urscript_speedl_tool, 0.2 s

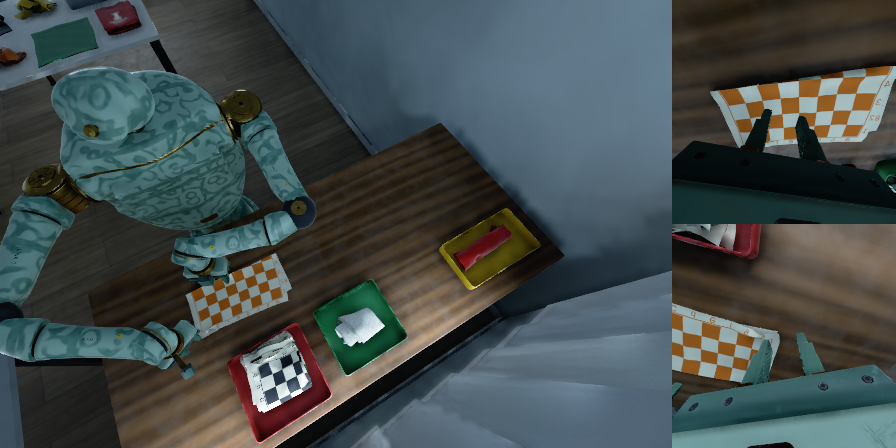R -417 924 50, -4 100 4, -56 1 -83, 35. L -366 923 235, 1 100 -9, 100 0 10, 35. Base. Camera 1005, 0 91 42, 100 0 0

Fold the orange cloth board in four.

speedl(in_tool([-0.011, -0.019, 0.016, 0.03, -0.08, 0.64]), a=5) # right
rq_move(173) # right
speedl(in_tool([0.010, -0.125, 0.021, -0.09, -0.04, -0.67]), a=5) # left
rq_move(174) # left
set_base([0.000, 0.000, 0.00])
